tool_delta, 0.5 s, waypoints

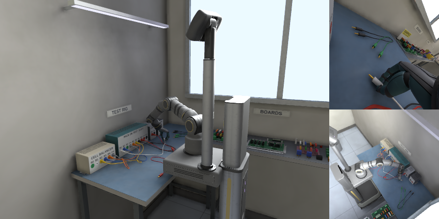R -13 610 1620, -4 99 10, 99 2 13, 6, tips 12 29 104, 18 49 105, 3 46 105. Base. Camera 625, 0 22 98, 100 2 0

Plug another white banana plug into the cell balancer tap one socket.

R493519399500500500494t502520492i499487495m501494498 B500500500
